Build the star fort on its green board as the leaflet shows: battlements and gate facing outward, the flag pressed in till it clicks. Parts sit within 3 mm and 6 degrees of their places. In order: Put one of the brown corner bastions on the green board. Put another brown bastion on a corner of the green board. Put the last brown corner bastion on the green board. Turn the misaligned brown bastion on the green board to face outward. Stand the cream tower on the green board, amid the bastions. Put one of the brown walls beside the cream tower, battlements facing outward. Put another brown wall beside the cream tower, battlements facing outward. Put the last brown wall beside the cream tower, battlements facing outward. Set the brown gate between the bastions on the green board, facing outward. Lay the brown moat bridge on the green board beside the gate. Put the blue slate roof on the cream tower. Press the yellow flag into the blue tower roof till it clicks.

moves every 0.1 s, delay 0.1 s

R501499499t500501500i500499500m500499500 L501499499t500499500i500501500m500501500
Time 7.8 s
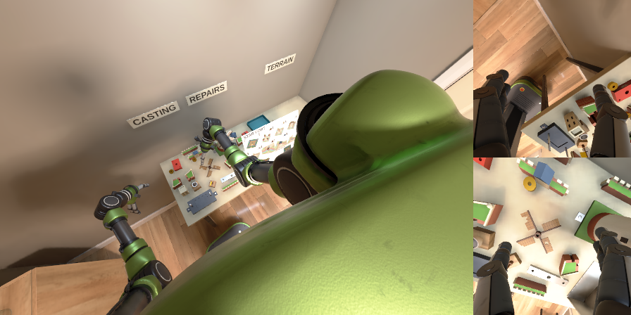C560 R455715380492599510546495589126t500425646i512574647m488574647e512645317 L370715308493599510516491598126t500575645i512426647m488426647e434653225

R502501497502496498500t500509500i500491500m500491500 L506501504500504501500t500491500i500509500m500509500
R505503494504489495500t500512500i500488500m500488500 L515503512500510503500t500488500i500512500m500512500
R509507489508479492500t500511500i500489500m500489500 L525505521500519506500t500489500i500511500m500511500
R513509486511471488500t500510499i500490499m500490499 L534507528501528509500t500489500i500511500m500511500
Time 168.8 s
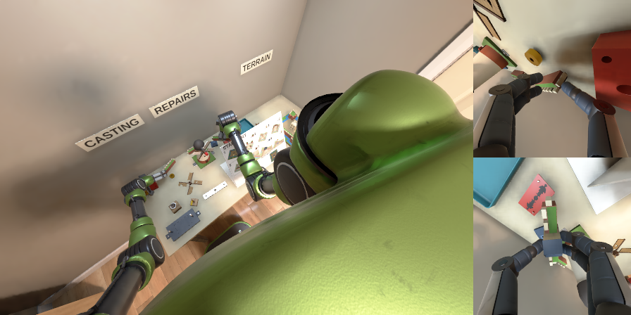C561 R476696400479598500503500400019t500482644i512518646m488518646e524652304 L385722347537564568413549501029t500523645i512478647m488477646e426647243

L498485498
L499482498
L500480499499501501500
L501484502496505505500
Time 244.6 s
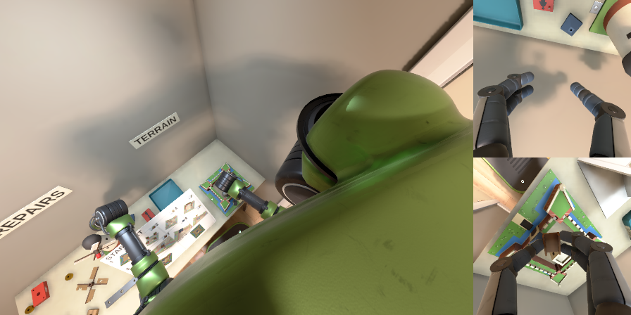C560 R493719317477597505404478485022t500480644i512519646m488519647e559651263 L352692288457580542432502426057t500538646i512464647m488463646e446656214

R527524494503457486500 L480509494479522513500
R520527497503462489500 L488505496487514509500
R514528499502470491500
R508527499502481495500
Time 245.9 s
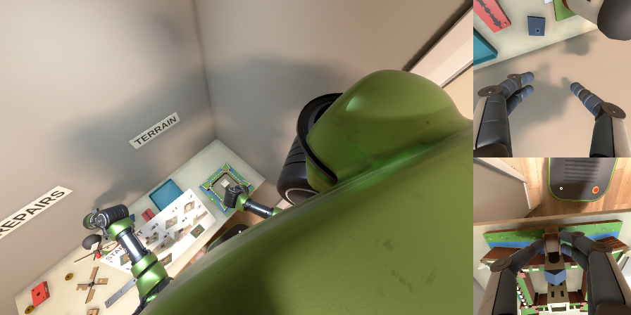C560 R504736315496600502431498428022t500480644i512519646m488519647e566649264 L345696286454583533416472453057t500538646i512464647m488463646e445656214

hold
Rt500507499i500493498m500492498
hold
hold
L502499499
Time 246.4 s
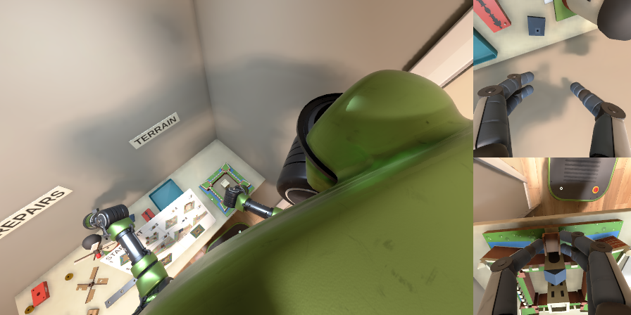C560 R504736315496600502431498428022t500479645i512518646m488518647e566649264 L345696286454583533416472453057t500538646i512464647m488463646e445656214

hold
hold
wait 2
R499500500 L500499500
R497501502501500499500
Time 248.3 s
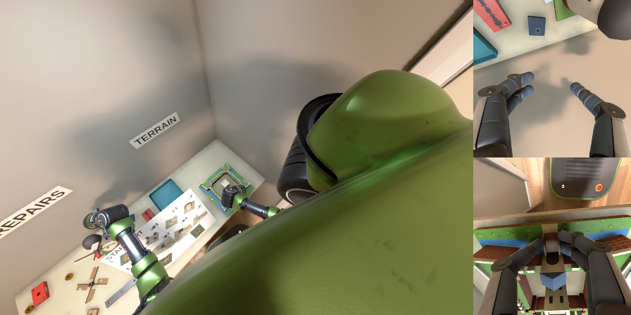C560 R502740316498600503431501428022t500479645i512518646m488518647e562651266 L345696286454583533416472453057t500538646i512464647m488463646e446656214

R501500499t500506498i500496499m500495498
Rt500502500i500499500m500498500
Rt500499500i500501500m500501500
Rt500498500i500502500m500502500
R501500499t500496500i500503500m500503500
Rt500496500i500505500m500504500
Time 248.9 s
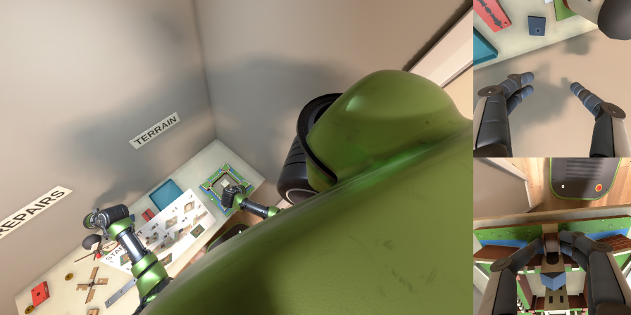C560 R502740316498600503431501428025t500478646i512519646m488520647e562651266 L345696286454583533416472453057t500538646i512464647m488463646e446656214

Rt500496500i500505500m500504500
Rt500496500i500505500
hold
Rt500498500
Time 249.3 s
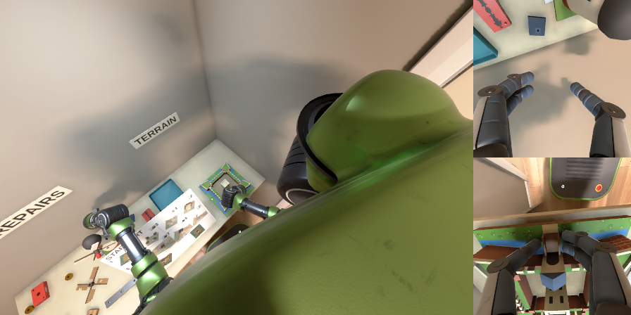C560 R502740316498600503431501428035t500473646i512525646m488524647e562651266 L345695286454583533416472453057t500538646i512464647m488463646e445656214

R500498500 L500501499500501499500
R500487500 L500511499497501496500
R501473500t500501500m500501500 L499523499494500492500
R501456499t500502500i500500501 L498538500489500485500
R501444499 L497549501485500479500
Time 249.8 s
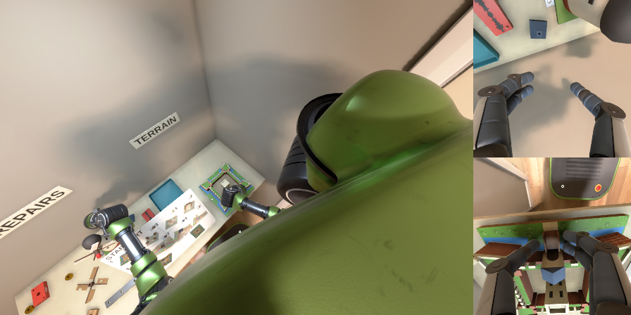C560 R502735316497600503431500428035t500472646i512525646m488524647e564650265 L345700286459586530415475454057t500538646i512464647m488463646e442655217

R500443499 L497553501483500476500
R500451499 L497551501483500476500
R501468499 L498546500485500479500
L499540500487501482500
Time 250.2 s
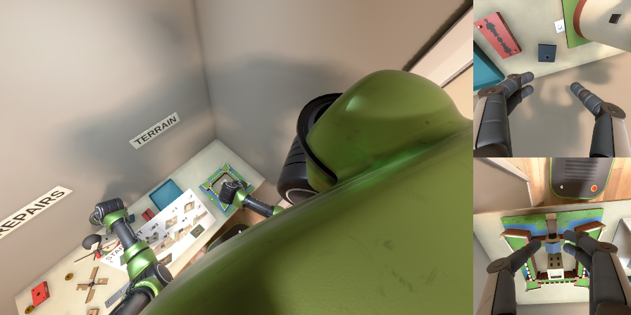C560 R502717316497600503431500428034t500474645i512525647m488525647e567649263 L344718286483598512410490457057t500538646i512464647m488463646e429652229

L500533500490501486500
R501498499 L501526500493500490500
L501520499
L501516499498500498500
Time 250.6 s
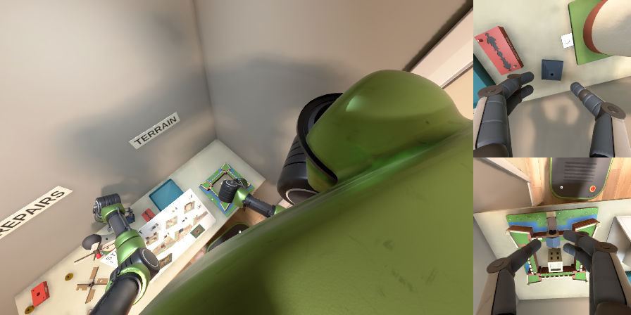C560 R502715316498600503431501428034t500474645i512525647m488525647e568648263 L344729286499600501409500458057t500538646i512464647m488463646e421648237

L501511499
hold
L500502500500500500500
hold
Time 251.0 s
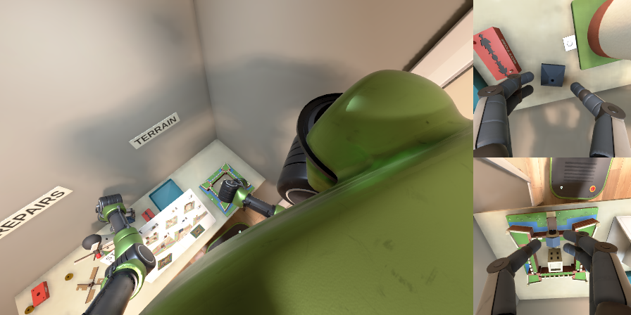C560 R502715316498600503431501428034t500474645i512525647m488525647e568648263 L344733286500600500409500458057t500538646i512464647m488463646e420647238

hold
hold
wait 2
L501504499
L501510499
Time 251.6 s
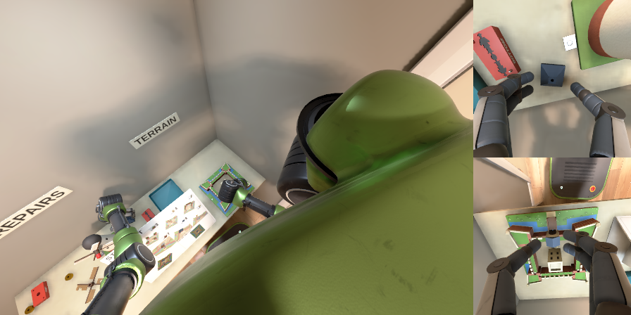C560 R502715316498600503431501428034t500474645i512525647m488525647e568648263 L344733286500600500409500458057t500538646i512464647m488463646e419647238

L501515499
L500518499
L500518499
L500517499
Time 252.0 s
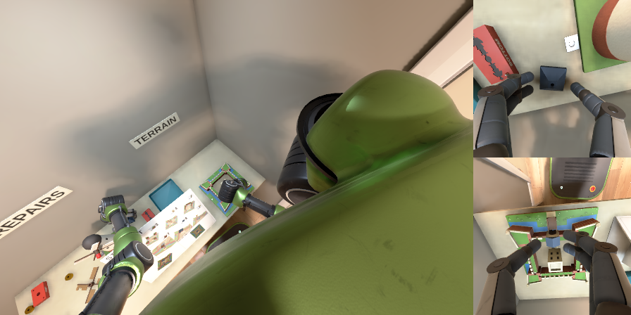C560 R502715316498600503431501428034t500474645i512525647m488525647e568648263 L344738286500600500409500458057t500538646i512464647m488463646e417645240

L501514499
L501510499t500496500i500505500m500504500
Lt500495500m500510500
Lt500495500i500506500m500505500
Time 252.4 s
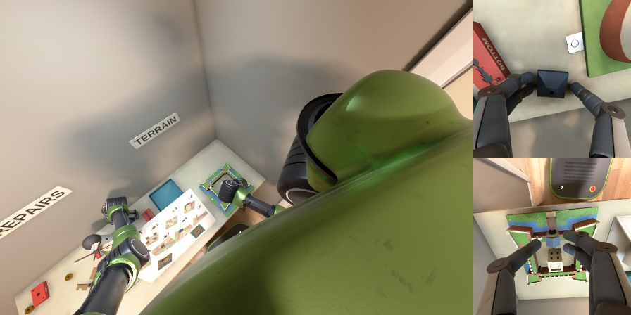C560 R502715316498600503431501428034t500474645i512525647m488525647e568648263 L344743286500600500409500458054t500537646i512465647m488464646e415643242

Lt500495500i500506500m500505500
Lt500495500i500506500m500504500
Lt500498500i500502500m500501500
Lt500494498i500505498m500505499
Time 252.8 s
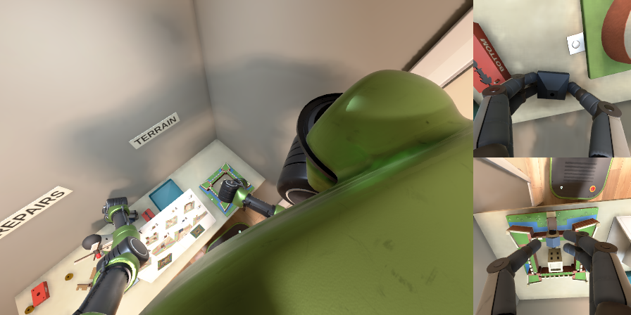C560 R502715316498600503431501428034t500474645i512525647m488525647e568648263 L344743286500600500409500458044t500531646i512470647m488471647e414643242

Lt500489497i500508498m500508498
Lt500487496i500510497m500511497
Lt500488497i500510498m500510498
Lt500488497i500511498m500511498
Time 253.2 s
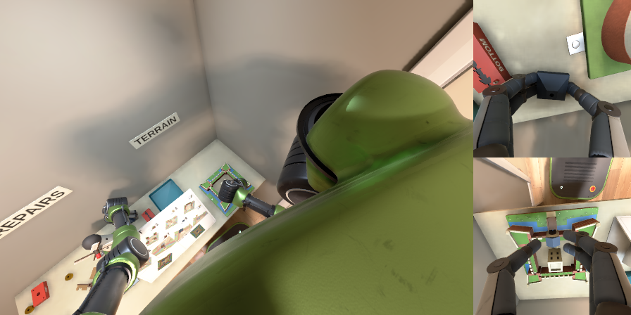C560 R502715316498600503431501428034t500474645i512525647m488525647e568648263 L344743286500600500409500458041t500529645i512471646m488471646e415643242

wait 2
R500496503501507503500
R499492508502515506500
R497486514504526511500
R496482519505534515500
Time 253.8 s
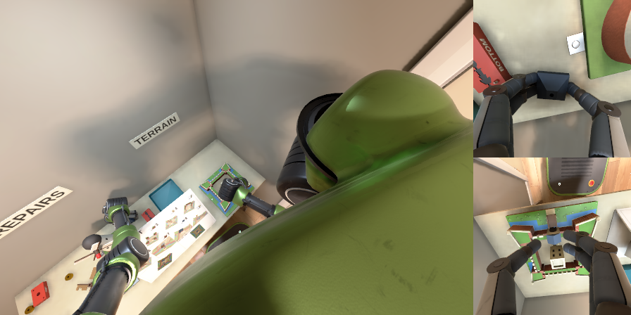C560 R501713318494600505424498435034t500474645i512525647m488525647e567649263 L344743286500600500409500458041t500529645i512471646m488471646e415643242

R495480522506539517500
R495479523506541518500 L501498500500499500500
R495478524505541518500 L502491500500498500500
R495478524504541518500 L506482503500494499500
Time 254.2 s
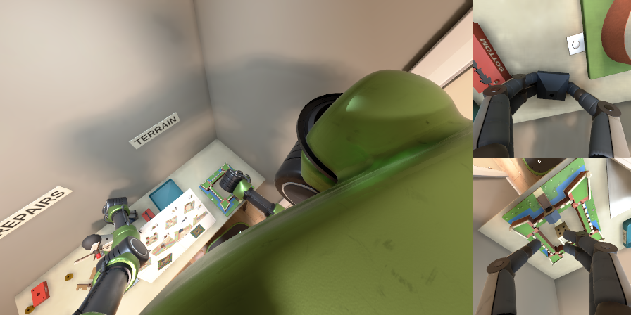C560 R499706326478596519404482478034t500474645i512525647m488525647e562649258 L344743286500600500409500457041t500529645i512471646m488471646e415643242

R496478524504540519500 L522473510501484496500
R496478524504540519500 L540468519501472493500
R496477524503540520500 L555469528502466491500
R496477525502541520500 L563474533502465490500
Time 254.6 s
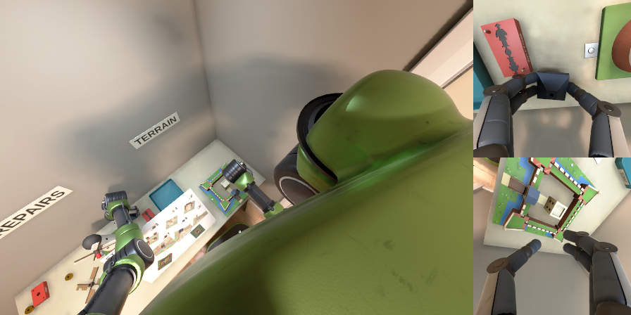C560 R497698335470589535410461521034t500474645i512525647m488525647e557650257 L354734291506600502423506436041t500529645i512471647m488471646e420645242

R496477525501541520500 L567482536502467491500
R496476525501540520500 L569487536502468491500
R496475525500540520500 L570491536502469493500
R497475524499540521500 L570492536502470494500
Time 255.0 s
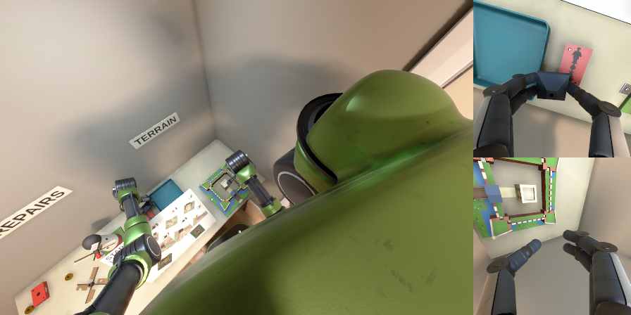C560 R495691344471581550440443557034t500474645i512525647m488525647e552652257 L376729303513599509452514413041t500529645i512471647m488471646e425646245

R498474523498540521500 L570493535502471494500
R499474522498539522500 L571494534502472495500
R500473521498539523500 L571494534502473495500
R501473521497539524500 L572493534502473496500
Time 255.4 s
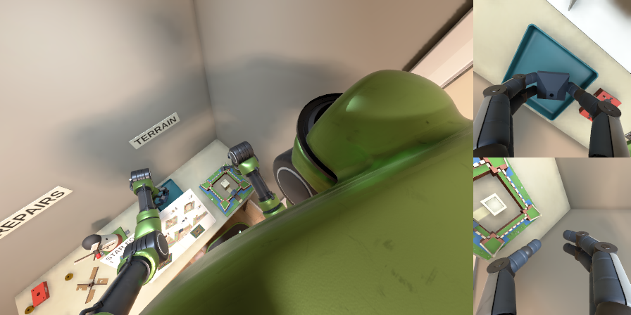C560 R494682352477576561486435575034t500474645i512525647m488525647e547653259 L399727315513598516483518403041t500529645i512471647m488471646e431646248

R502472519497538524500 L572492533502473496500
R502472518497537525500 L572492532501473496500
R503472517497537525500 L573491529499474497500
R503472517496537526500 L574489527497474497500
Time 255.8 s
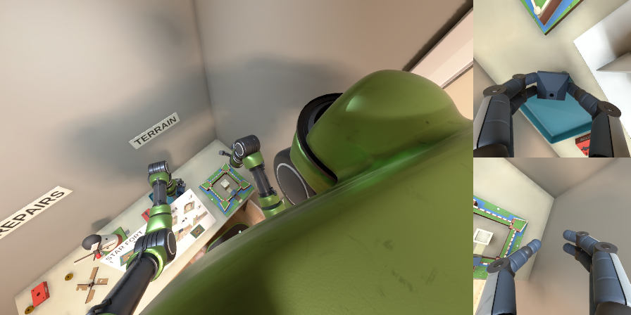C560 R495673359484573567537442572034t500474645i512525647m488525647e543654260 L423724326511597520514519403041t500529645i512471647m488471646e437646251

R504472517496536527500 L575488524495475498500
R504472517495535528500 L577488520493475498500
R504472517495535528500 L578490515491476499500
R504471517494534529500 L579491511490477500500
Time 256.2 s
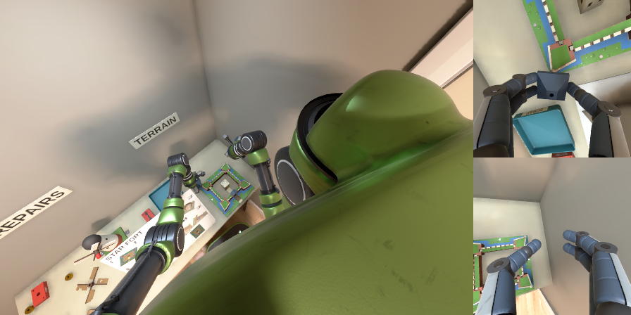C560 R496664365489572568578464551034t500474645i512525647m488525647e541654262 L447721334507598516541512409041t500529645i512471647m488471646e444643257

R504471517494534530500 L579494507489477501500
R505471516494532530500 L578495505490477502500
R504475513495528527500 L570498502490478503500
R504479510496522522500 L558501500492480504500
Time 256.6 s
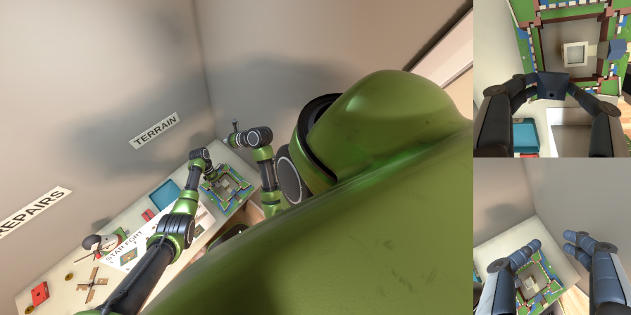C560 R498655370490574566598496519034t500474645i512525647m488525647e539654263 L472719336501600505562503422041t500529645i512471647m488471646e453639264

R502486506497514515500 L537506499494486503500
L518510499
L505510499
L501507499
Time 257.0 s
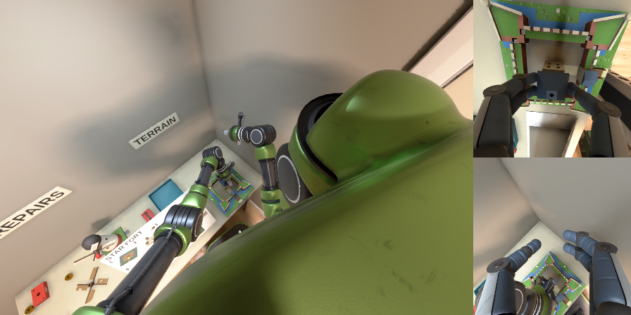C560 R498651372488575565599510506034t500474645i512525647m488525647e538654264 L481722336498600499571501430041t500529645i512471647m488471646e457635268

hold
L500501499501500499500
hold
hold
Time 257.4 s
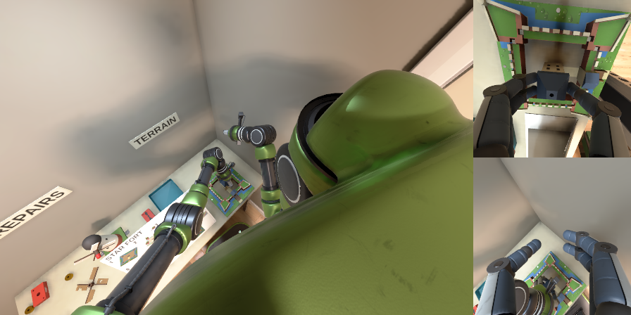C560 R498651372488575566599510506034t500474645i512525647m488525647e538654264 L482723336498600500571501430041t500529645i512471647m488471646e458635269

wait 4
R499499498 L499499498
hold
hold
L499499498t500489498m500512497
hold
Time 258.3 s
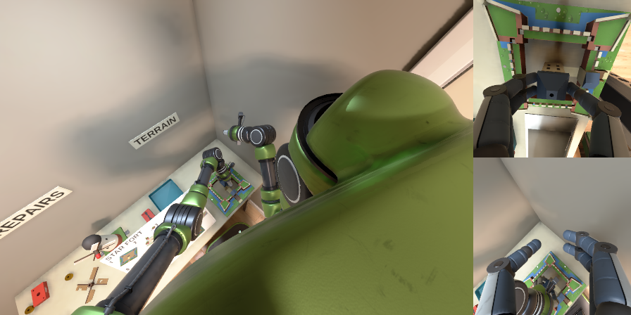C560 R498651372488575566599510506034t500474645i512525647m488525647e538654264 L481723336499600500571501430041t500529645i512471647m488472646e457635268

hold
hold
L500500498500500501500
L500501497
L500503497501500501500
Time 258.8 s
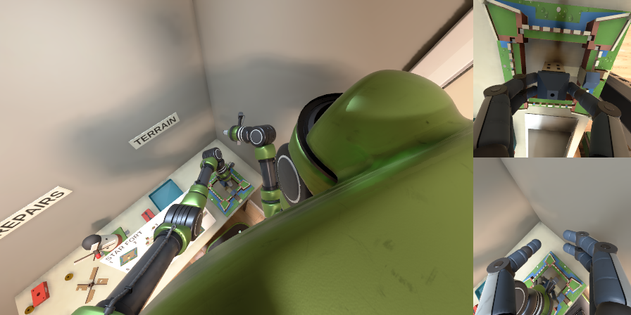C560 R498651372488575566599510506034t500474645i512525647m488525647e538654264 L481723336498600500571501430041t500530645i512472646m488472646e457635268

L500504497501500501500i500509498m500510497
L500506498
L500506498
L500507499
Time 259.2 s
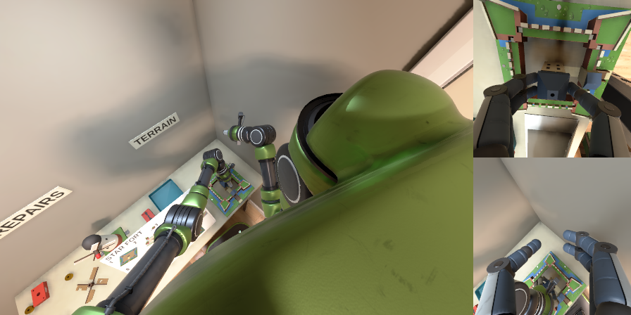C560 R498651372488575566599510506034t500474645i512525647m488525647e538654264 L481725335497600501571503430041t500530645i512472646m488472646e458635269

L499506499
hold
L499501498
hold
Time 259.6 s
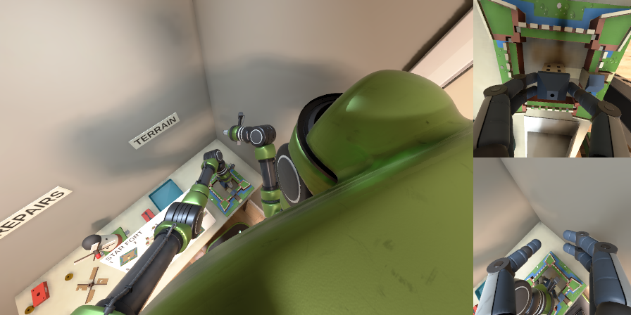C560 R498651372488575566599510506034t500474645i512525647m488525647e538654264 L481727335497600501571502430041t500530645i512472646m488472646e458634270

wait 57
Lt500491498i500507498m500508498
Lt500497500i500502500m500503500
Lt500501500i500499500m500499500
Lt500502500i500498500m500498500
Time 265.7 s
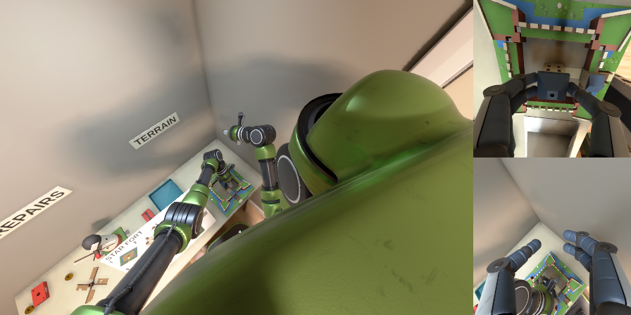C560 R498651372488575566599510506034t500474645i512525647m488525647e538654264 L481727335497600501571502430043t500531645i512471647m488471646e458634270

Lt500503500i500497500m500497500
Lt500504500i500496500m500496500
Lt500505500i500495500m500495500
Lt500503500
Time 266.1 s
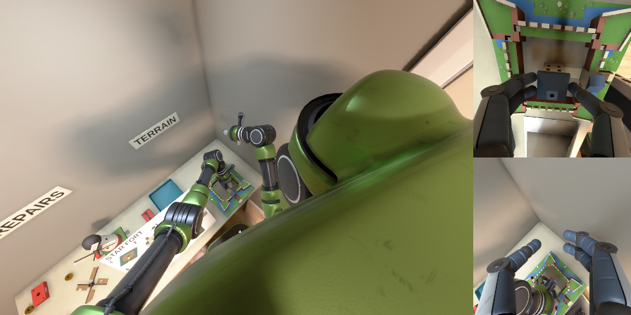C560 R498651372488575566599510506034t500474645i512525647m488525647e538654264 L481727335497600501571503430051t500535645i512467647m488467646e458634270

hold
hold
L500498499
L500491499
L499481498500499500500
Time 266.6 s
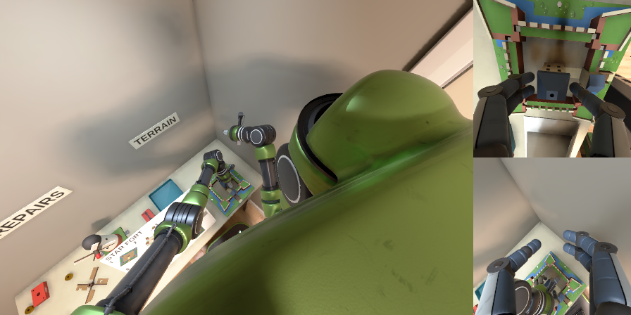C560 R498651372488575566599510506034t500474645i512525647m488525647e538654264 L481726335497600501571503430054t500536645i512465647m488465646e458634269

L494467496499494502500
L486458493498487505500t500496500i500504500m500504500
L470456487497477510500t500488500i500512500m500512500
L455459481495467514500i500512500
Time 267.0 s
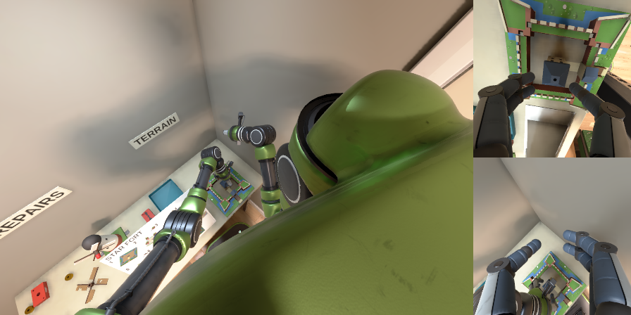C561 R498651372488575566599510507034t500474645i512525647m488525647e538654263 L479716334494600499577504436051t500535645i512466647m488467646e457638264

L443463476494460517500t500488500i500512500m500511500
L437465473494457518500t500498500i500501500m500501500
L434467471495457518500t500496499i500503499m500503499
L433468470497457518500t500497500i500503500m500503500
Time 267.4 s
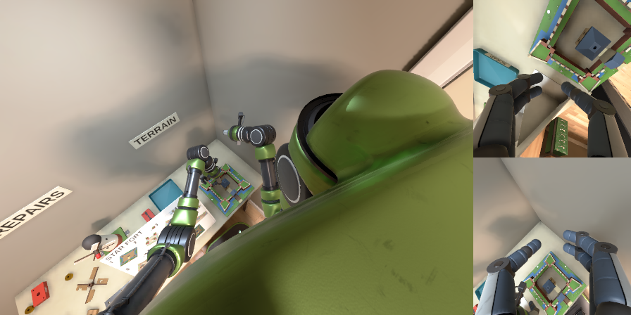C560 R498651372488575566599510507034t500474645i512525647m488525647e538654264 L457703326477596485596520480030t500524645i512477646m488477646e450646251

L433469468498457518500t500496500i500505500
L433470466499457518500t500496501m500503501
L434471463500458517500i500504500m500504500
L435471461501459517500t500497499i500503499m500502499
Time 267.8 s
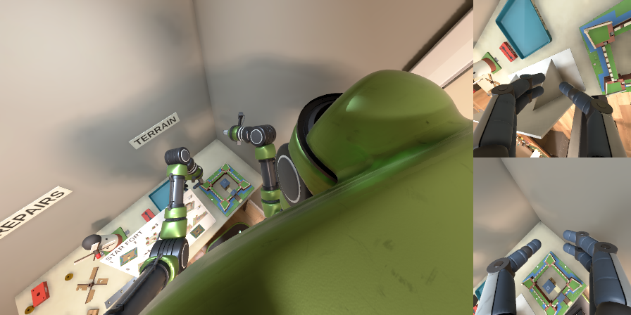C560 R498651372488575566599510507034t500474645i512525647m488525647e538654264 L438694316470591472591536521021t500519645i512481646m488480646e446649244

L437472457501459516500t500492497i500507498m500507498
L439473454502459516500t500499500i500501500m500501500
L441475450501460516500t500502501i500499501
L443477447501460515500
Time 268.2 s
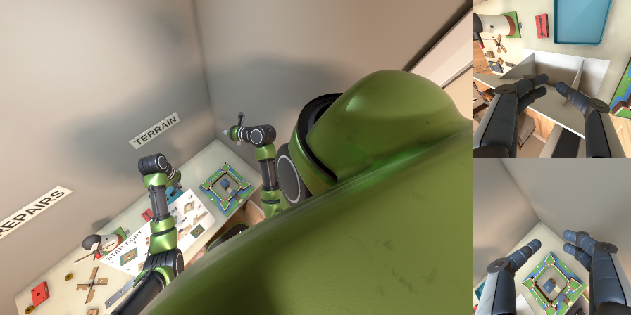C560 R498651373488575566599510507034t500474645i512525647m488525647e538654264 L414684300472586458559550563014t500516645i512485646m488484646e442653233

L446480443500460514500
L448483440500460513500
L451487436499460512500
L453491434498460511500
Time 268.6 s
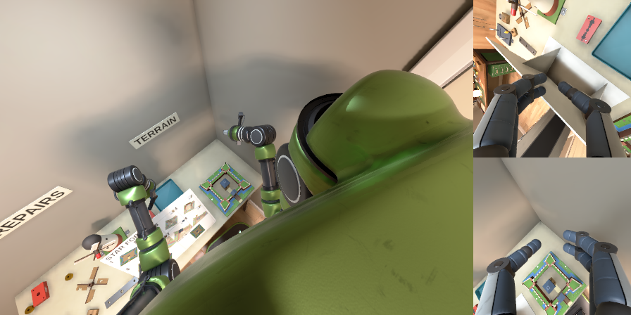C560 R498651373488575566599510507034t500474645i512525647m488525647e538654264 L397678281482583447517556581017t500518645i512483647m488483646e441654225

L454497432498461510500
L455503431499461509500
R500500499 L455510432500463509500
L456515432501464508500
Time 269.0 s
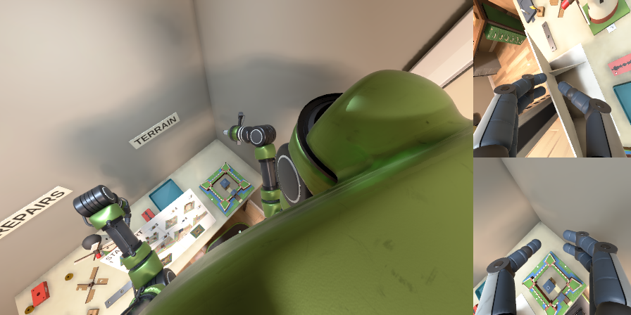C560 R498651373488575566599510507034t500474645i512525647m488525647e538654264 L384677261497581442479556580017t500518645i512483647m488483646e441655220

L456521433503466508500
L457525433504467508500
L458529434506469508500
L459532435507471508500
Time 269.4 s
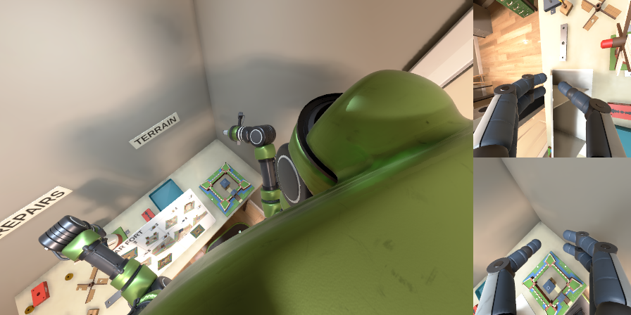C560 R498651373488574566599510507034t500474645i512525647m488525647e539654264 L370684240513584447445550566017t500518645i512483647m488483646e443655215

L460534435508472509500
R501499499500501500500 L461535435508473510500
L462536435509473511500
L463536435510473512500
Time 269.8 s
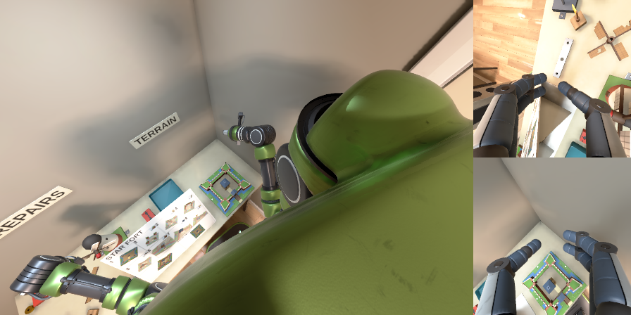C560 R498651373489575566599510506034t500474645i512525647m488525647e539654264 L356696216521591463419537545018t500518645i512483647m488483646e442656212

L464537435511473513500
L464538435512474515500
L465540436513474516500
L468542438514474516500
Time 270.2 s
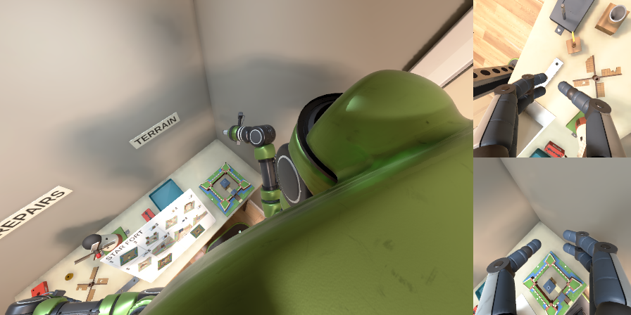C560 R498651373489575566599510506034t500474645i512525647m488525647e539654264 L345707199517597480405521525018t500518645i512483647m488483646e439655211

L474540446513476515500
L480537457511480513500
L487530472508486510500
L493524484505492507500
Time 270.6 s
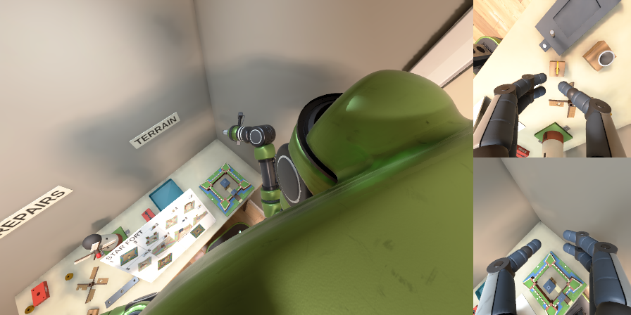C560 R498651373489575566599510506034t500474645i512525647m488525647e539654265 L336722181503600498400503498018t500518645i512483647m488483646e434654207

L498516493
L500510497
hold
hold
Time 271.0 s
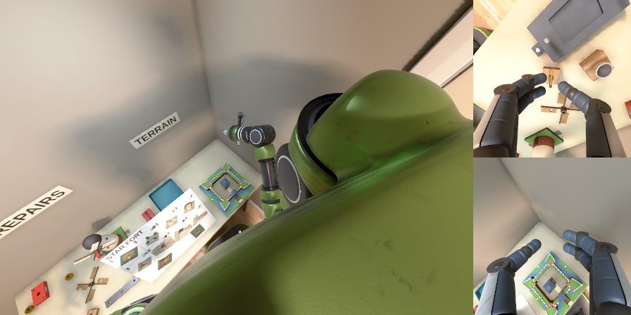C560 R498651373489575566599510506034t500474645i512525647m488525647e539654264 L335726179500600500400500495018t500518645i512483647m488483646e433654206

hold
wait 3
L502499501
hold
L502499501
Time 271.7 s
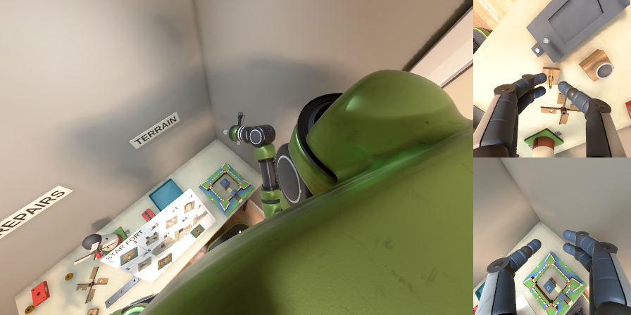C560 R498651373489575566599510506034t500474645i512525647m488525647e539654264 L335726180500600500400500496018t500518645i512483647m488483646e434654206

hold
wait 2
L502504500500499500500
L502509501
L502514501
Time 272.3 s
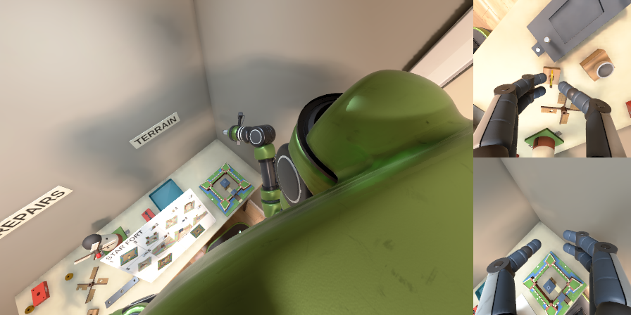C560 R498651373489575566599510506034t500474645i512525647m488525647e539654264 L335726180500600500400500495018t500518645i512483647m488483646e434654206

L501516501
L501515500
L501511500t500496500i500504500m500503501
L501506499t500495500i500505500m500504501
